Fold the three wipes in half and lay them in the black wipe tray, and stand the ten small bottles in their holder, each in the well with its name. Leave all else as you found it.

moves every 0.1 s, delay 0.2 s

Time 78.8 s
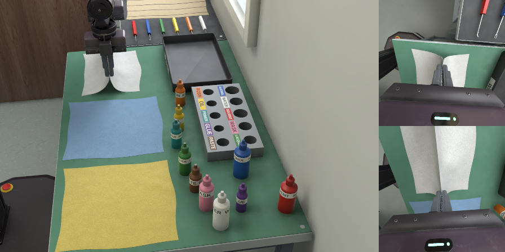C538 R443689552500600501599500514002e448588486 L435690602500600499599500515002e401585658

R500478498500500496500e501485500 L501478501501500496500
R501478498500500495500e501486499 L501477501501500495500e494487505
R502478499500500494500 L501478501501500494500
R503478499500500493500 L503478501502500494500
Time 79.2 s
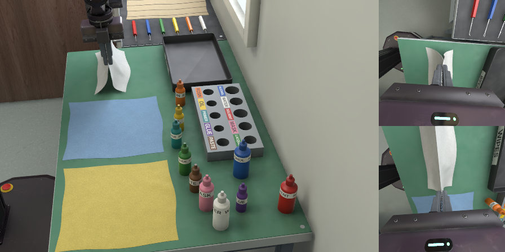C538 R443680553505600501599495514002e449582485 L436680603505600500599495515002e399581660

R505479499500500493500e500481503 L505478501502500493500
R509480499501500493500e499475503 L509480501502500493500e496493502
R511483499501500493500e498478503 L511483502501500493500
R512486500500500493500 L511486502501500493500
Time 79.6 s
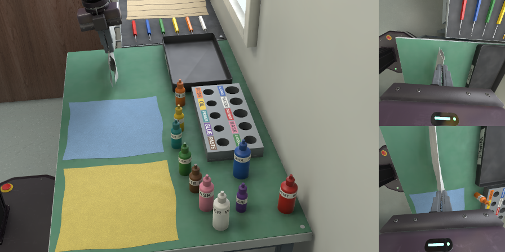C538 R446670553515599502598485514002e449575485 L438670603515599502598485514002e395576662

R511487500500500494500 L511487502502500494500
R509490499500500495500e499491502 L510490501502499495500
R508493498500500496500e499491502 L508493501501499496500
R504497498500500497500e499493503 L504496501501500497500
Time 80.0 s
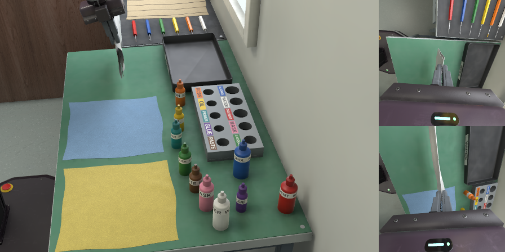C538 R451664554524597504596476514002e448568486 L443665604524597503596476514002e393575663

R501499498
L499499500
hold
hold
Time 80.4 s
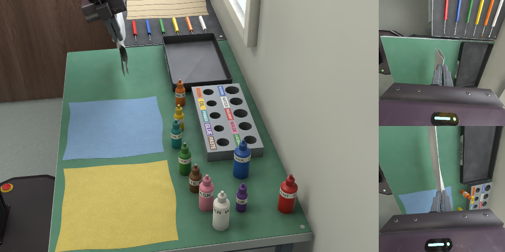C538 R452663554527596504595472514002e448565486 L445663604527596503595472514002e393574663

hold
hold
hold
hold
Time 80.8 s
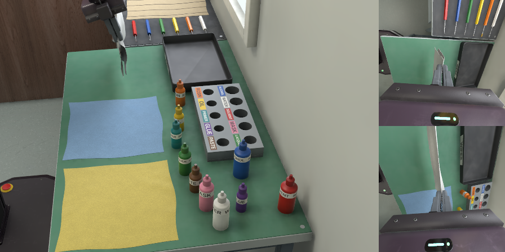C538 R452663554527596504595472514002e448565486 L445663604527596504595472514002e393574663

hold
hold
hold
hold
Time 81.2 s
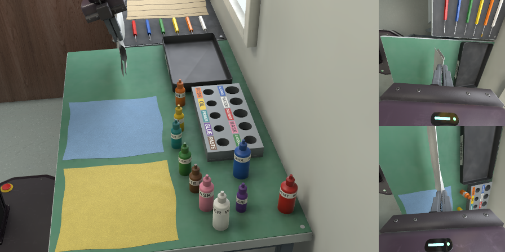C538 R452663554527596504595472514002e448565486 L445663604527596504595472514002e393574663

hold
hold
R504500499500501499500 L504500501
R509500500500501498500 L509500501500500499500
R513500500500500498500 L512500501501500498500
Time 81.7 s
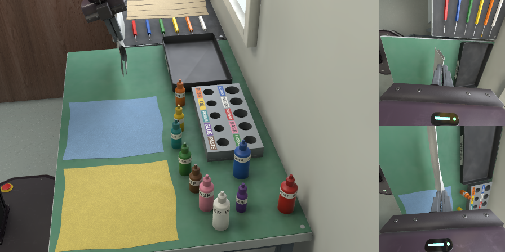C538 R453663554528596504595472514002e448565486 L446663604527596504595472514002e393574663

R515500500500500497500 L514500502501500497500
R517500500500500497500 L517500502501500497500
R519500501500500497500 L519499502501500496500
R522500501500500496500 L522499502501500496500e508498495
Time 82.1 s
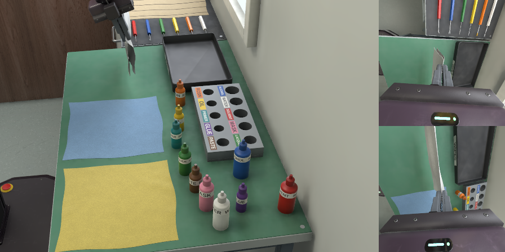C538 R460663555531595505594469514002e448565486 L452663605531595504594469514002e394575662

R524500501501500496500 L524499502501500496500e510499494
R526499502501500496500 L526499503501500496500e510500494
R528499502500500495500 L528499503501500496500e511500493
R530500503500500495500 L530499504501500496500
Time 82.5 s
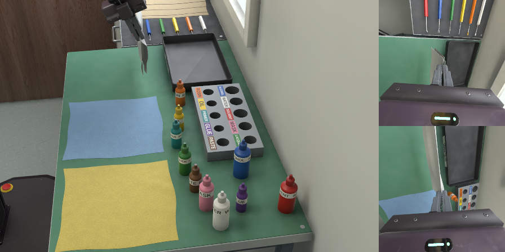C538 R469663556535593505592464513002e448566486 L461663606535593505592464514002e397574661

R532500503501500496500e500501506 L532500504501500495500
R534500503501500495500 L533500503500500495500
R534500503501500495500 L534500503500500495500
R533501503501500495500 L534500504501500495500
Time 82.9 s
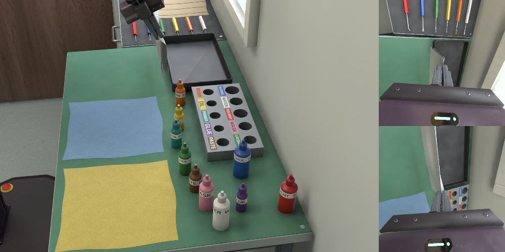C538 R484663559542591506590458513002e448566489 L477663609542591505590458513002e402575658

R533501503500500495500 L533501504501500495500
R532501503500500496500 L532501504501500496500e516500487
R531502503501500497500 L531502504501499497500
R529503502501500497500 L529502503501500497500
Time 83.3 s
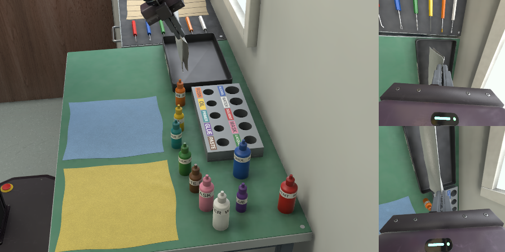C538 R499664561547588507587452513002e448568492 L491664611547588506587453513002e407576654

R527503501 L526503502500500498500
R524504502e499508516 L524504502
R522506502 L521505503
R519507502 L519507502
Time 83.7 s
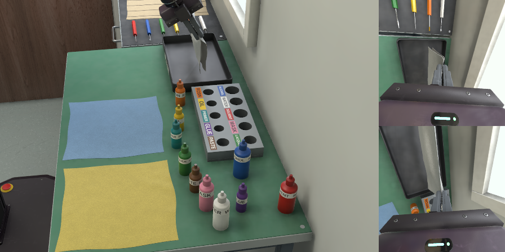C538 R510665562549587507586450512002e448571495 L502665612549587507586451513002e411577650

R516507501 L516508501
R513507500 L513507501
R511506500 L511505501
R509505499 L508505500
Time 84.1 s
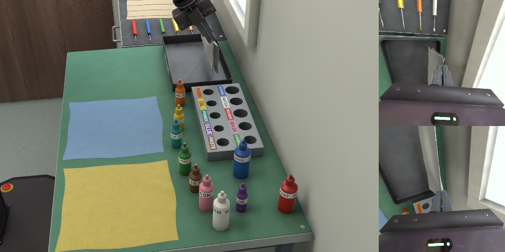C538 R519669564549587507586450512002e447576502 L511669614549587507586450513002e416580644

R507504499 L507504500
R505503499 L506503500
R503503499 L504502500
R501501499
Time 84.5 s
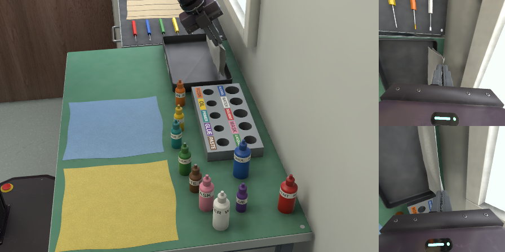C538 R523671564549587507586450512002e447579505 L515672614549587507586450513002e419582641

hold
R499498498 L498499499
hold
hold
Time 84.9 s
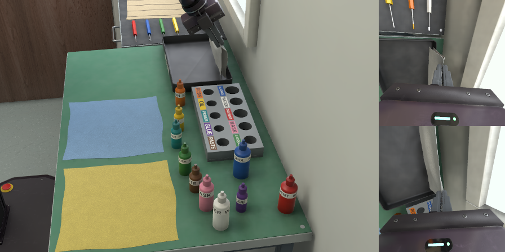C538 R523672565549587507586450512002e446580506 L516672614549587507586450513002e419582640

hold
hold
R498499498
hold
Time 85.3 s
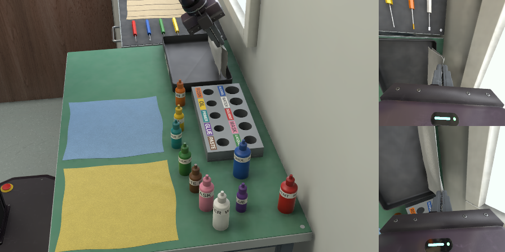C538 R524672564549587507586450512002e446580505 L516672614549587507586450513002e419582640

hold
hold
hold
hold
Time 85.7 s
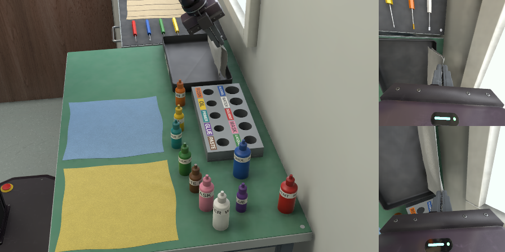C538 R523672564549587507586450512002e446580505 L516672614549587507586450513002e419582640

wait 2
R498502498 L499502499
R498506498 L498506499
R497508498 L497508499
R495509498 L496508500
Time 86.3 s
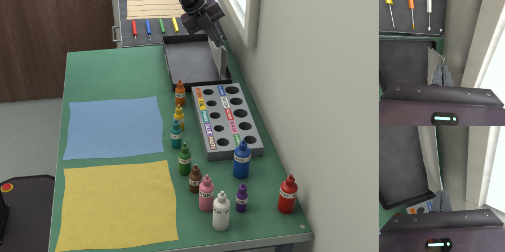C538 R523672564549587507586450512002e446580505 L516673614549587507586450513002e419582640

R493510497 L494509499
R492509497e500512499 L492509498
R491508497 L490508498
R489508497 L489507498e500501500
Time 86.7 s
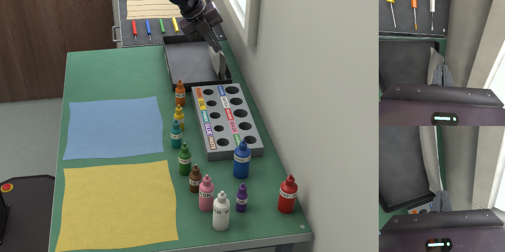C538 R522677564549587507586450512002e446583505 L515677614549587507586450513002e419584640

R489507497 L489507499
R489507497 L490507498
R489507497 L489508498
R489508497500500501500 L489507498
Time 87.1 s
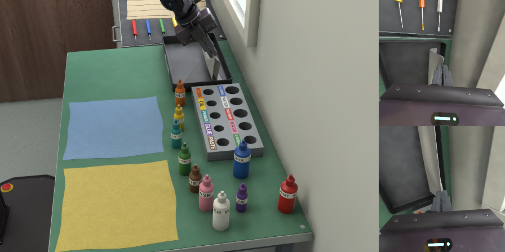C538 R518681564549587507586450512002e447585503 L511681613549587507586450513002e418585642

R489508497 L489507498500500501500
R489508497 L489508499
R489508497500500501500 L490508499500500501500
R490507497 L490508498500500501500
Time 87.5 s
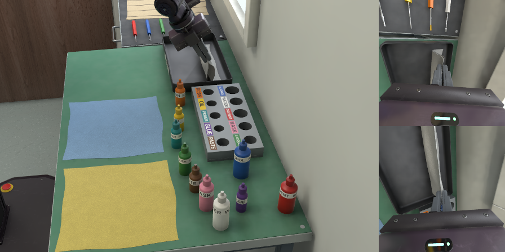C538 R513685563549587507586451512002e447586501 L506685613549587506586451513002e416587644

R490507497499500501500 L489508498500500501500
R489508497 L489508498501500501500
R489508497500500501500 L490508498501500501500
R490508496500500501500 L490508498500500502500
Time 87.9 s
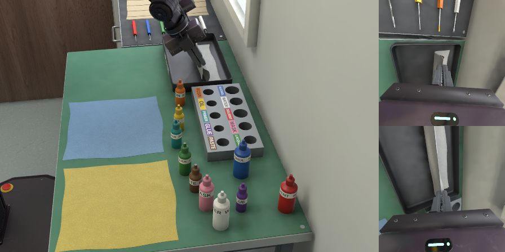C538 R510688562547588507587452513002e447588500 L502689612547588506587452513002e415588645

R490508497500500501500 L490507498
R490509497500500502500 L490507498500500501500
R490508497 L490508499500500501500
R490508498500500501500 L490509499500500501500
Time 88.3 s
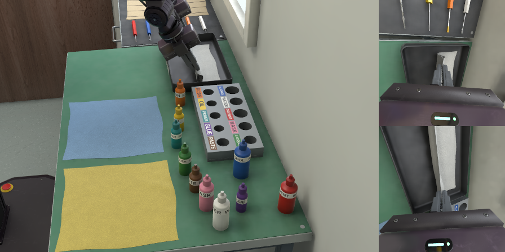C538 R505693562546589507588454513002e447590499 L498693611545589506588454513002e414590645

R491508498499500501500 L490508499500500502500
R492507497499500501500 L491507499
R493506497500500501500 L493506499500500501500
R494505497500501501500 L494505498
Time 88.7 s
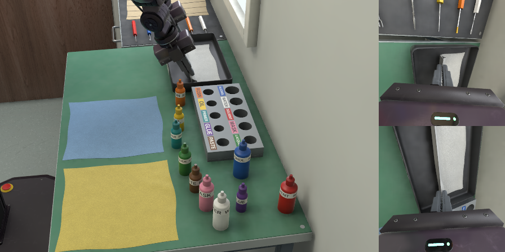C538 R502696561544590507589456513002e447592499 L494697611543590506589456513002e414592646

R495504498500501501500 L494504499500499501500
R496503498500500501500 L495503499
R497501498 L497501500
hold
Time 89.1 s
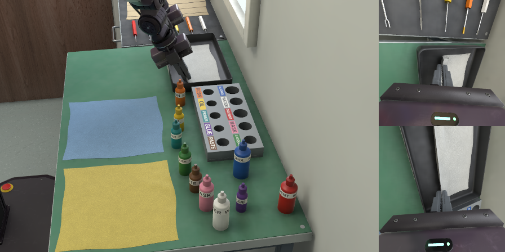C538 R499699561542590506590457513002e447593499 L492700611542591505590458514002e413593646

hold
hold
R499499499500500500522 L499499499501500500522
hold
hold
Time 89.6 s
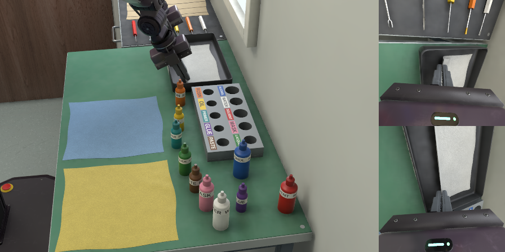C538 R499700561542591506590458513002e447593499 L491700611542591505590458514002e413593646

hold
R499499499
hold
hold
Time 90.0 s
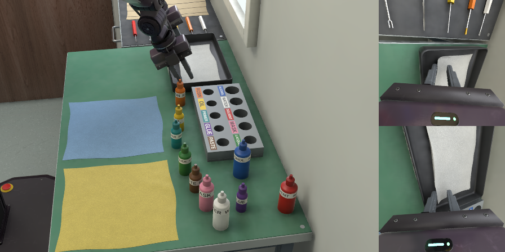C538 R499700561542591506590458513024e447593499 L491700611542591506590458514024e413593645

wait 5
R499499500
hold
hold
hold
R497496498 L498496499
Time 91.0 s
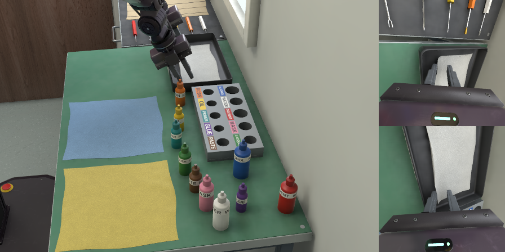C538 R499700561542591506590458513024e446593499 L491700611542591506590458514024e413593645

R495492498e501494501 L496492499
R494489498 L494489499
R492488499 L492488498
R492486498 L491486498
R491485497 L491484498e498491504
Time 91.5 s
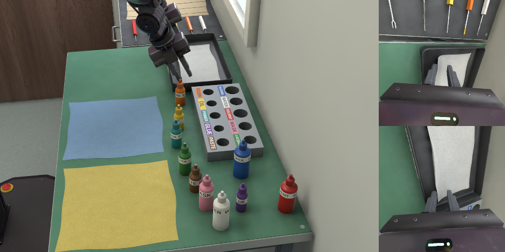C538 R497696561542591506590458513024e447590497 L490697610542591506590458514024e412591648

R490482497 L491482498500500501500e499489503
R489481498500500501500 L490481498
R490481498499500502500 L490481498500500502500
R490483498499500502500 L490482498500500502500
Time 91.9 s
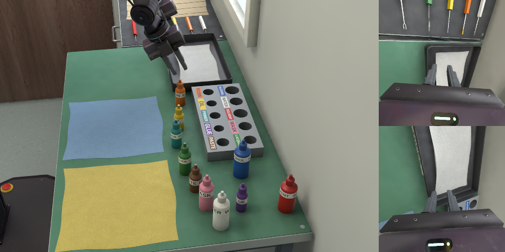C538 R493689560542591506590458513024e448585494 L486690610541591506590458514024e410586651

R492485498500500502500 L491485498500500502500
R493486497500500502500 L493487499500500502500
R494488498500500502500 L494488498500500502500
R495491499 L495490498
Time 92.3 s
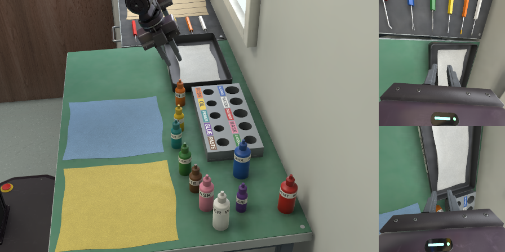C538 R490682559539592506591461513024e449581491 L482683610539592506591461514024e408583653

R497495499 L496494498500500501500
hold
hold
hold
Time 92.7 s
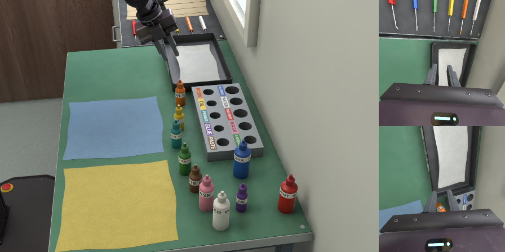C538 R488679559538592506591462513024e449580491 L481680609537593505592462514024e407582653

R491498495500500502526 L492498496500500501526
R483497490499500503500 L484497491499500503500
R479496487499500504500e501495491 L479496488499500504500
R477496485500500504500e501494488 L476496486500500504500
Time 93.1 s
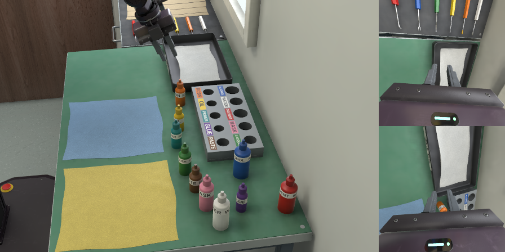C538 R485679557535593505592464514024e449579489 L478679607535594505593465514031e407582654

R475496482500500505500 L474496482500500504500e505496497
R472497479499500506500 L473497478499500506500
R472497474499500506500 L473497474499500506500
R473499469499500506500 L473499469500500507500
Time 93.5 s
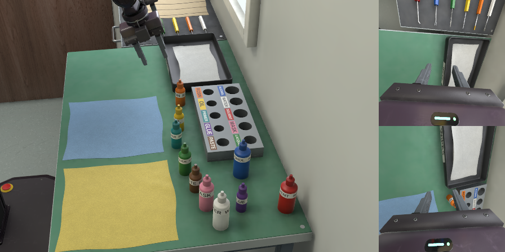C538 R476678551529595505594470514050e449577484 L468678601529595504594470514050e407581653

R477500464499500506500 L476500463500500507500
R481502459499500506500 L480502460499500506500
R484504457500500506500 L484503458499500505500
R486505458500500505500e488498465 L486504458500500505500e523505468
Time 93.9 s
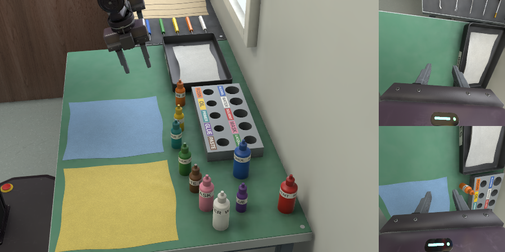C538 R465677537521598503597479514050e448576471 L458678587520598503597480515050e413582648

R488506458499500504500e487497468 L488505458500500504500e522504465
R489506458499500504500 L490505458499500504500
R490506458499500504500 L490507458499500504500
R491508458499500504500 L491508458499500504500
